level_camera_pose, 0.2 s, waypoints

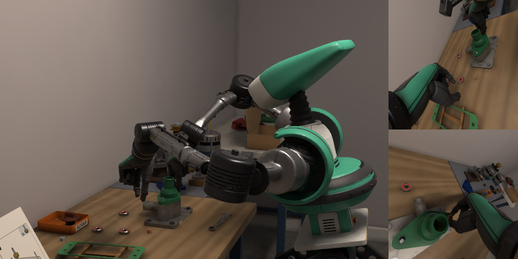R -54 487 1712, 1 100 -2, -38 3 92, 0, tips 11 35 124, 16 56 124, 7 44 66, -9 40 58, -21 40 53. L -145 437 1458, -1 100 0, 46 1 -89, 15, tips 15 -26 124, 15 -68 126, 6 -44 74, -10 -40 66, -21 -39 59. Base. Camera 575, 0 17 99, 100 -1 0
R486622678501600498462503592000t500500500i500500500m500500500r500500500l500500500 L464609614499600500546501411015t500500500i500500500m500500500r500500500l500500500 B500500500

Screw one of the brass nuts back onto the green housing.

R486622678501600498490502600000t502501500i500501500m500500501r500500501l500500501 L463610614499600500546500411015i500501499l500500501
